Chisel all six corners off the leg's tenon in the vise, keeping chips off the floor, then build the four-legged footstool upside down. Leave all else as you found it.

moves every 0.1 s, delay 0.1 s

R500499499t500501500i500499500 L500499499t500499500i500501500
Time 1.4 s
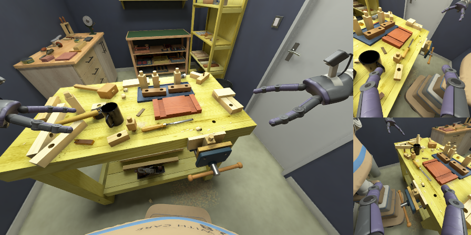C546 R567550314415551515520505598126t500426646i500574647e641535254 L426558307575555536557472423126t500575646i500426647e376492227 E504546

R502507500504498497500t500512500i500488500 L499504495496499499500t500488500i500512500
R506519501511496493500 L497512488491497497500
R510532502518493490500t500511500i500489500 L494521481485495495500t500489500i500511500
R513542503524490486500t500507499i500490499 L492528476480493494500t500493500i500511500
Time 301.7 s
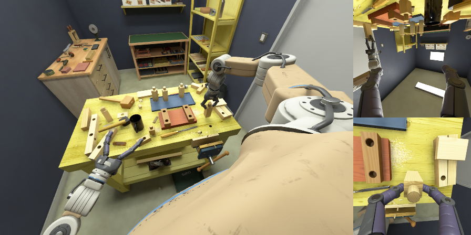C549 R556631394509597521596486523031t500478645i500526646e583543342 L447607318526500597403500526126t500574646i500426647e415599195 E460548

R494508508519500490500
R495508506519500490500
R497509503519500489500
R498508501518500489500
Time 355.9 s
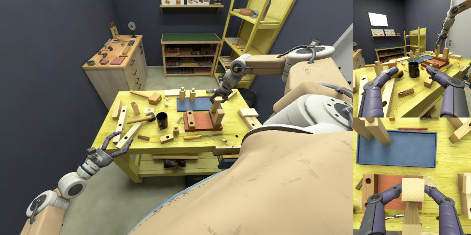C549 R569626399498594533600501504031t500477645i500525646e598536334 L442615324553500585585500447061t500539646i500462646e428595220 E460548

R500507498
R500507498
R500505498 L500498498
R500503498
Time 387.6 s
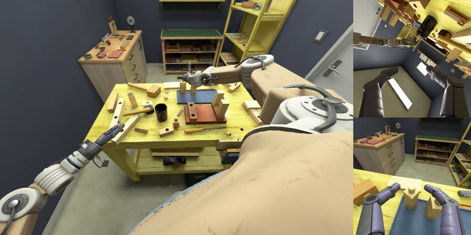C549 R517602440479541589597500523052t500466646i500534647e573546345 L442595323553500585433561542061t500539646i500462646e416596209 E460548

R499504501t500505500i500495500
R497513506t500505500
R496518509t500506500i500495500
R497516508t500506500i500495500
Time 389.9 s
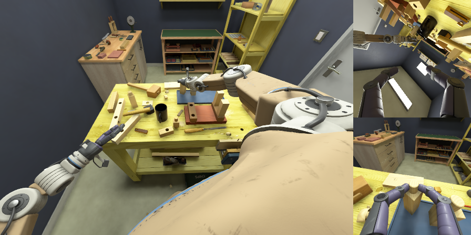C549 R515613447479541589597500523015t500487645i500518646e561554345 L442595323553500585433561542061t500539646i500462646e416596209 E460548

hold
R500497497 L500499498
R500494497e496498500 Le500495503
R501489498e496493500 Le501491503
R501484498e496489500 L500499499e501487503
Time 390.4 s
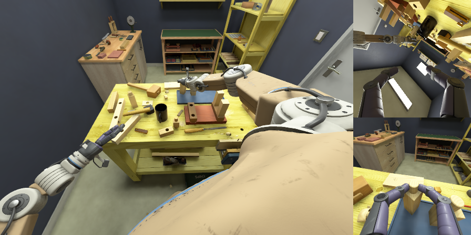C549 R515613446479541589597500523015t500487645i500518646e561554345 L442596323553500585433561542061t500539646i500462646e416596208 E460548

R500482497e496487500 Le501484504
R500480497e495485499 L500499498e502481504
R500480498e494484499 Le502479504
R500478498e494482500 Le501478505
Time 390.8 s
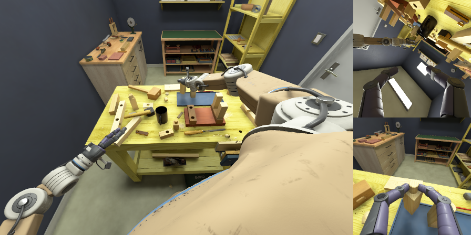C549 R515613447479541589597500523015t500487645i500518646e561554345 L442602323553500585433561542061t500539646i500462646e417596209 E460548

R500478497e495482500 Le501478506
R500480497e496484500 Le501480507
R500482498e495487500 Le501482507
R500484498e495489500 L500498498e500484507
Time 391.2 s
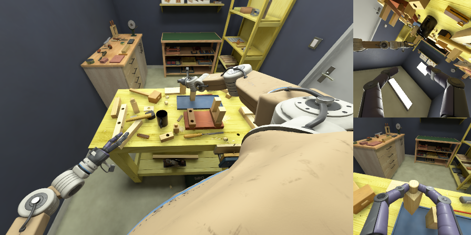C549 R515613447479541589597500523015t500487645i500518646e561554345 L442611323553500585433561542061t500539646i500462646e417596210 E460548

R500487498e496492500 L500497498e500487506
R500492497e496497500 Le500493505
R500496497
hold
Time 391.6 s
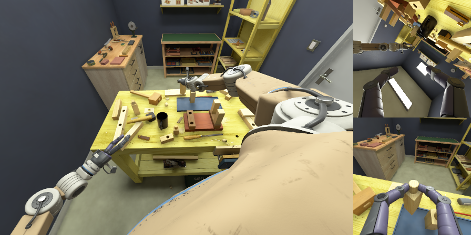C549 R515613447479541589597500523015t500487645i500518646e561554345 L442615323553500585433561542061t500539646i500462646e418596211 E460548

hold
R502486490
R503475481 L500498498500501500500
R500469471499497500500 L500498498
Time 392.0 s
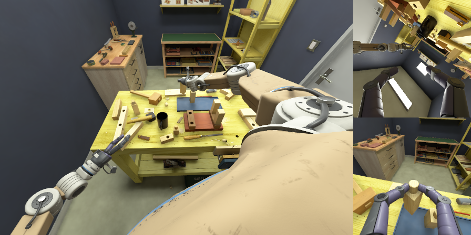C549 R516610444479541589597500523015t500487645i500518646e564552345 L442615323553500585433561542061t500539646i500462646e418596211 E460548

R494468463497494499500 L500498498500501500500
R485476458494489498500 L499498498500501500500
R476486456493486498500 L499498498500501500500
R471494456491484498500 L499498499500502500500
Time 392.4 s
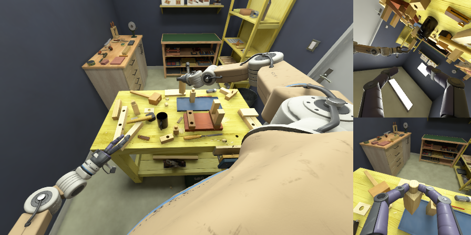C549 R511600429470546584594500533015t500487645i500518646e577543344 L442615323554500584434561543061t500539646i500462646e417595212 E460548

R470497458491483498500
R469499457490482498500 L500498498500501500500
R468499456490482498500 L500498498500501500500
R469500456490483498500 L500498498500502500500
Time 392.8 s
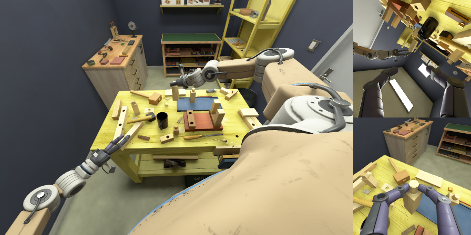C549 R499600412454557568584503555015t500487645i500518646e581540343 L442615323556500583435561544061t500539646i500462646e416594214 E460548

R468500456491483498500 L500499498
R469500458491483498500e488493505 L500499498500501500500
R468500457490482498500e484492506 L500498498500501500500
R468499458490483498500 L499498498500501500500
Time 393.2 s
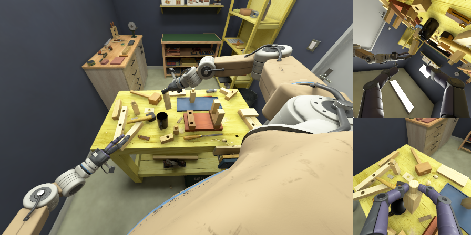C549 R485601393441566546568510573014t500487645i500518646e579538344 L442615323558500582436562546061t500539646i500462646e415592215 E460548

R469500459491483498500 L499498498500501500500
R469499459491483498500 L500498498500502500500
R469500458491483498500
R469500459491483498500 L500498498500501500500
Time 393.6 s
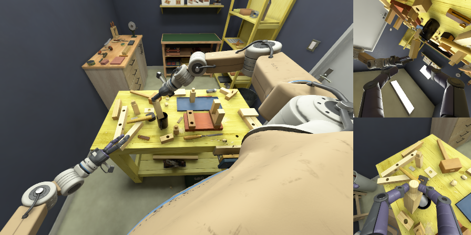C549 R471602375435573521548519586014t500487645i500518646e571536346 L442615323560500580437562547061t500539646i500462646e414591216 E460548

R469500459491483498500 L500498498500501500500
R468499458491484498500 L500498498500502500500
R468499458492485498500
R467499458492486498500 L500497498500501500500
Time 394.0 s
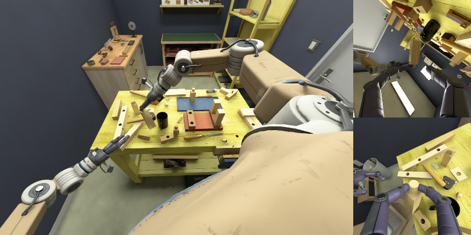C549 R458602358435576496528529592015t500487645i500518646e558535348 L442615323561500579438562548061t500539646i500462646e414590218 E460548

R468499460493487499500 L500498498500501500500
R475499468494489499500 L500498498500501500500
R482498476496492499500 L501498498500501500500
R491498487
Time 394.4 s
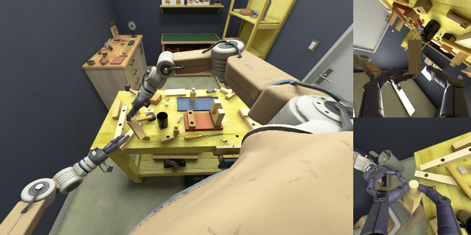C549 R446603342439576476511538592015t500487645i500518646e544535347 L442615324562500578438562549061t500539646i500462646e414589219 E460548

R497498495499499500500
hold
hold
hold
